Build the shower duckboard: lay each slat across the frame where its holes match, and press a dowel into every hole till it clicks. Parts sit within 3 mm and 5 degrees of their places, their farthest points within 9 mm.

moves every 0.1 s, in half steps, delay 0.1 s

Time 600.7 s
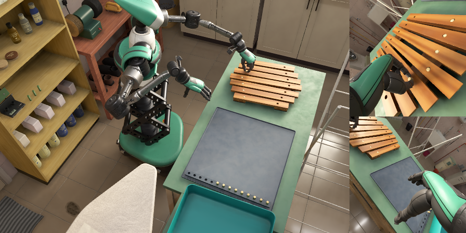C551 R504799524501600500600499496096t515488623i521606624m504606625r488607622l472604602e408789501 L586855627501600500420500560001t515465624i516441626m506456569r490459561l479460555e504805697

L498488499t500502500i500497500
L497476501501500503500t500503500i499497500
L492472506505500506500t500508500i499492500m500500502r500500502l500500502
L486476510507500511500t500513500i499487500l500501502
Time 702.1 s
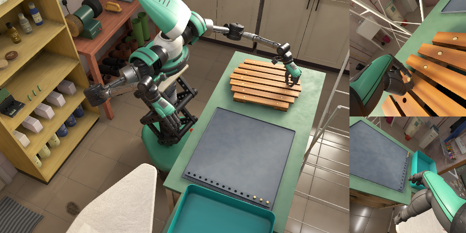C551 R470799486501600500580500440096t515488623i521606624m504606625r488607622l472604602e378789522 L646854592499600496434502575004t515468624i516441626m506456571r491460563l479461557e570813669

L494472506509500503500t500508500i499490499m500500501r500500501l500500501
L489480512514500506500t500513500i499486499m500500502r500500502l500500502
L487484512514500506500t501510500i500488500m500500502
L488488510512500507500t500506500m500500502r500500502
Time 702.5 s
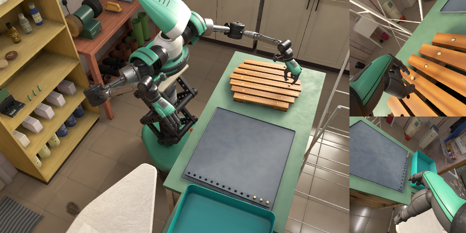C551 R470799486501600500580499440096t515488623i521606624m504606625r488607622l472604602e378789522 L644849594495600504434494575022t515479624i515428625m506456572r491460565l479461558e571810669

Lm500500502l500500501
L499498502
hold
hold
L494510506
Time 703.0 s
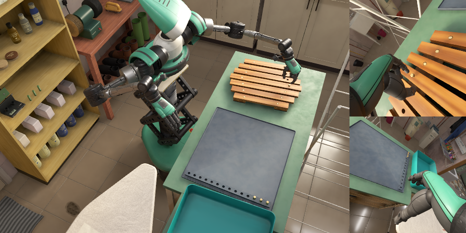C551 R470799486501600500580499440096t515488623i521606624m504606625r488607622l472604602e378789522 L643849595494600507434490575025t515481624i515426626m506456574r491460566l479461559e571809668

L487520512
L488524510
L497524503
L500530500
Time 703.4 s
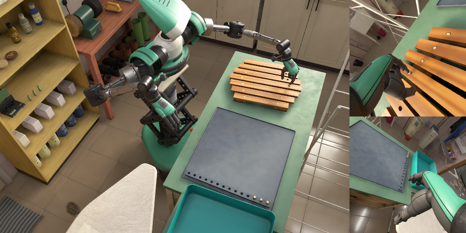C551 R470799486501600500580499440096t515488623i521606624m504606625r488607622l472604602e378789522 L641852596494600507434491575025t515481624i515426626m506456574r491460566l479461559e570811671

L501542502502500501500
L499550504
L500554506
L500554513i499495501
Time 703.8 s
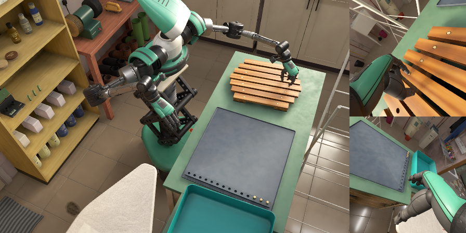C551 R469799486501600500580499440096t515488623i521606624m504606625r488607622l472604602e377789522 L642854596496600504434494575023t515481624i515429624m506456574r491460566l479461559e570812671

L501552516
L501552516i499494502
L502544514i499494502
hold
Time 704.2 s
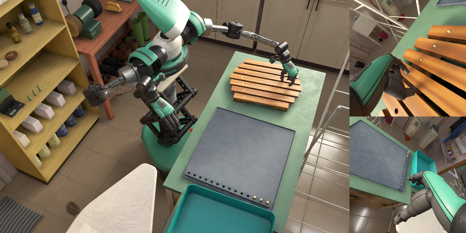C551 R469799486501600500580499440096t515488623i521606624m504606625r488607622l472604602e377789522 L642855596497600503434495575024t515481624i515428624m506456574r491460566l479461559e569812672

Li499493502
L502540512i499493502
L500526508i499493502
L499508504i499493502
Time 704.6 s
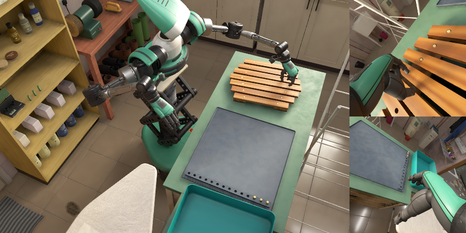C551 R469799486501600500580499440096t515488623i521606624m504606625r488607622l472604602e377789522 L642855597496600503434495575025t515481624i516427625m506456574r491460566l479461559e569812672

L501480498504498501500i499493502e506484498
L506456492497498497500
L505446490491500492500i499501500
L502460491491500492500i500505499
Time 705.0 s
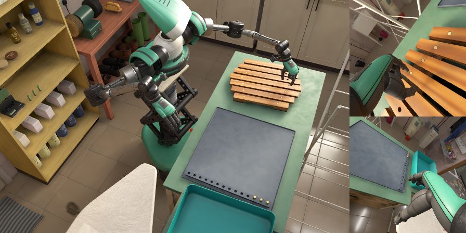C551 R471799486501600500580500440096t515488623i521606624m504606625r488607622l472604602e378789522 L643850596497600503434496575028t515481624i515419627m506456574r491460566l479461559e570810673

L501478498i500505498
Li501503499
hold
hold
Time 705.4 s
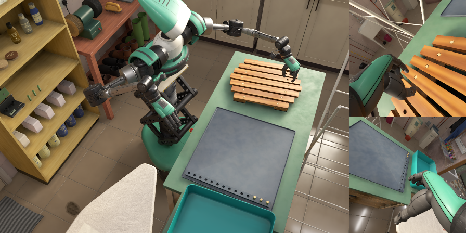C551 R470799486501600500580499440096t515488623i521606624m504606625r488607622l472604602e377789522 L643845595500600500434500575025t515481624i515425625m506456574r491460566l479461559e570809674

hold
B503495494
B508486483
B513475470
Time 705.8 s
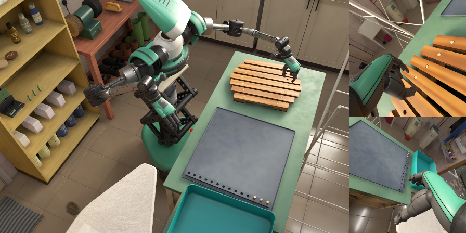C551 R469798486501600499579499439096t515488623i521606624m504606625r488607622l472604602e375789521 L642846592500600500434500576025t515481624i515425625m506456574r491460566l479461559e571809669

B518466459
B522457449
B526450441
B528444435
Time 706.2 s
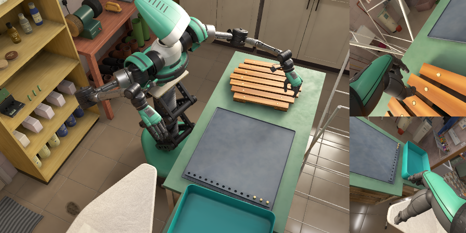C551 R449799468500600500571500430096t515488623i521606624m504606625r488607622l472604602e359789515 L634846552500600500445500583025t515481624i515425625m506456574r491460566l479461559e573809634

B529441431
B529439428
B529439428
B528441431
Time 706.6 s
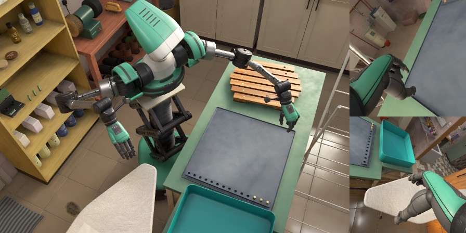C551 R412799446500600500555500417096t515488623i521606624m504606625r488607622l472604602e333789511 L611846490500600500463500593025t515481624i515425625m506456574r491460566l479461559e567809582

B527446436
B524452442
B521459451
B517468461
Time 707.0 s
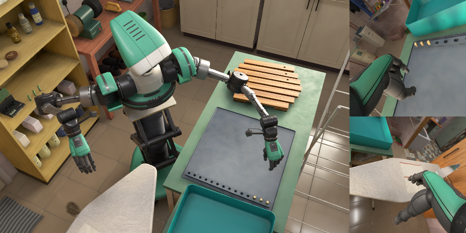C551 R375799433501600500539500408096t515488623i521606624m504606625r488607622l472604602e312789512 L579846440500600501480499598025t515481624i515425625m506456574r491460566l479461559e555809542

B512478473
B506488485
hold
hold
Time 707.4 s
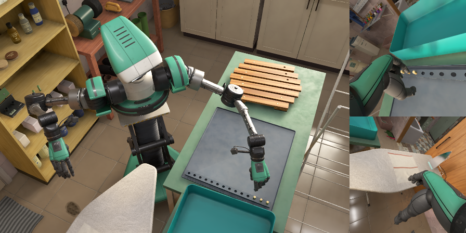C551 R361799430501600500533500406096t515488623i521606624m504606625r488607622l472604602e305789513 L565846423500600501487499599025t515481624i515425625m506456574r491460566l479461559e549809530

hold
hold
L495500496
hold
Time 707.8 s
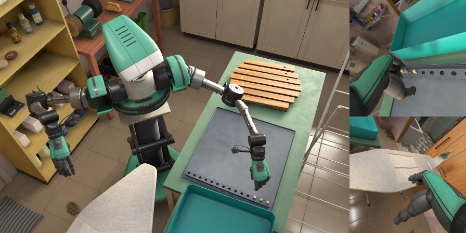C551 R362799431500600500533499406096t515488623i521606624m504606625r488607622l472604602e305789513 L566846425500600500487500599025t515481624i515425625m506456574r491460566l479461559e550809530

hold
hold
L504506480t501498500i500503500
L504514460t501492500i500508500
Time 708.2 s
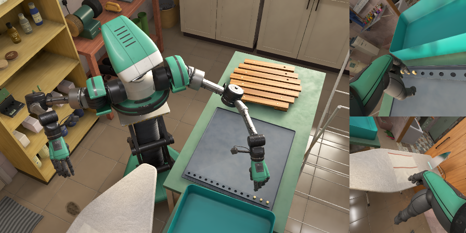C551 R362799431500600500533499406096t515488623i521606624m504606625r488607622l472604602e305789513 L566846424500600500487500599025t515481624i515425625m506456574r491460566l479461559e549809529

L501522457t500499500i500502500
L502524468t500494499i500506499m500500499r499500499l500500499
L503516484t500497500i500504500m499500500r499500500l501500500
hold
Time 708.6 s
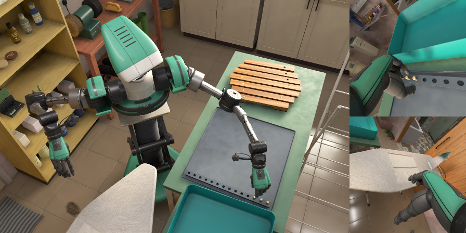C551 R362799431500600500533500406096t515488623i521606624m504606625r488607622l472604602e305789513 L566850416500600501487499599017t515476624i515432625m506456574r490460565l479461559e545810521

Lt500497500i500503500m500500501r500500501l500500501
L499500502t500499500i500501500
Lt500497499i500505499m501500500r500500499l500500499
L501502498t500499500i500501500r500499500l501500500
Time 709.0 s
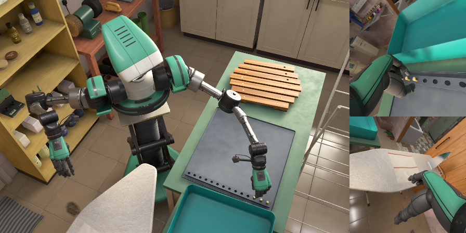C551 R362799431500600500533499406096t515488623i521606624m504606625r488607622l472604602e305789513 L566851416500600500487500599012t515473624i516435625m506456574r490460566l478461560e545810521

L502512494t500499500i500502500
L502522488t500495499i500505498m499500498r500500499l500500499
L502530488t500501500i499500500m499500500r500501500l500500501
L502530491t500497500i500503500l500500499
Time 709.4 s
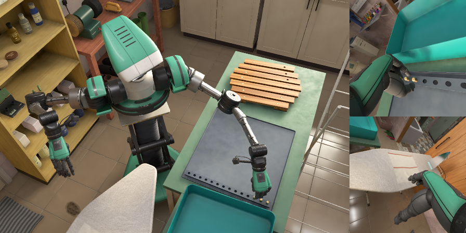C551 R362799431500600500533499406096t515488623i521606624m504606625r488607622l472604602e305789513 L567854415500600500487500599006t516469623i516439624m506456573r490460565l479461559e544812519

L500528497t499501501i499496501r500500501l500500501
L500522500t500498500i500501500r500499500l501500500
Lt500501500i500497500
L500502500t500501500
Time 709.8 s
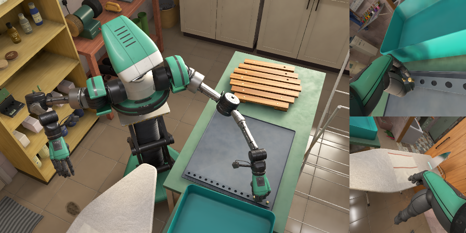C551 R362799431500600500533499406096t515488623i521606624m504606625r488607622l472604602e305789513 L567859414500600500487500599007t515469624i515438625m506456574r490460566l479461560e543813519

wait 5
L500498500
hold
hold
hold
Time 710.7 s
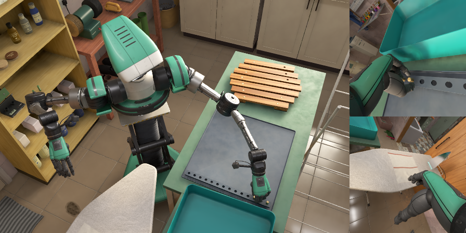C551 R362799431500600500533499406096t515488623i521606624m504606625r488607622l472604602e305789513 L567859414500600500487500599009t515470624i516436625m506456574r490460566l479461559e543813519

Lt500496500i500503500
hold
Lt500496500i500503500
Lt500497500i500504500
Lt500497500
Lt500501500i500501500
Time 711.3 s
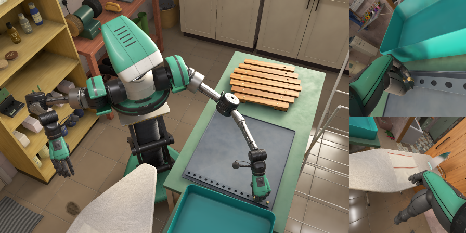C551 R362799431500600500533499406096t515488623i521606624m504606625r488607622l472604602e305789513 L567859414500600500487500599002t515466624i516440625m506456574r490460566l479461559e543813519

Lt500499499i500501499m500500499r500500499l500500499
Lm500500498r500500498l500500498
L500492500t500497500i500502500m500500497
L500480500r500500498l500500498
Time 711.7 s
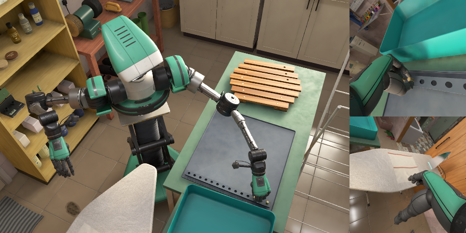C551 R362799431500600500533499406096t515488623i521606624m504606625r488607622l472604602e305789513 L567859414500600500487500599002t515466624i516441625m506456573r490460564l479461558e543813519

L500462500
L500448500i500503499m500500499
L500444500t500497499
L499452502
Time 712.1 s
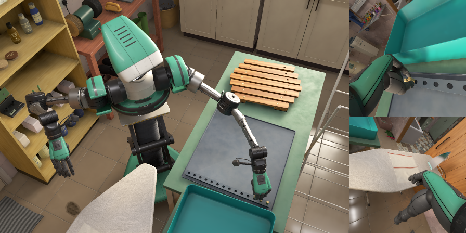C551 R362799431500600500533499406096t515488623i521606624m504606625r488607622l472604602e305789513 L567851414500600500487500599001t515465624i516442625m506456571r490460563l479461557e544810518

L499468502500502500500
hold
hold
hold
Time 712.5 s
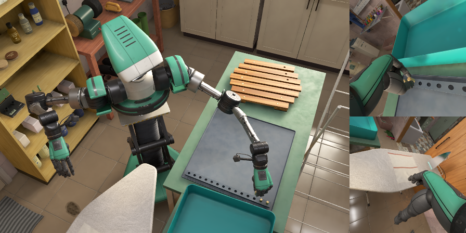C551 R362799431500600500533499406096t515488623i521606624m504606625r488607622l472604602e305789513 L567845414500600500488500599001t515465624i516442625m506456571r490460563l479461557e544808518

L500500500
B499501502
B496505508
B490512518
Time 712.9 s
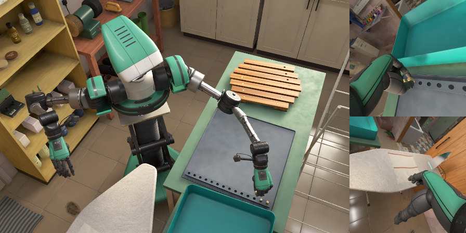C551 R363799431501600500534500406096t515488623i521606624m504606625r488607622l472604602e306789513 L568845415500600500487500599001t515465624i516442625m506456571r490460563l479461557e545808520

B484518528
B479524537
B475528544
B471532551
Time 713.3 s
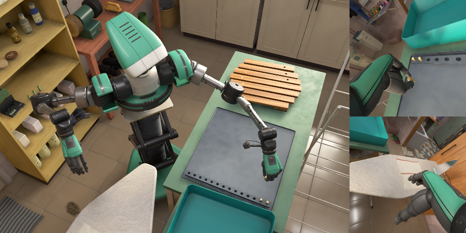C551 R381799436501600500543500410096t515488623i521606624m504606625r488607622l472604602e316789511 L587845442500600500477500597001t515465624i516442625m506456571r490460563l479461557e553808543

B468535556
B466538560
B465539563
B464539564
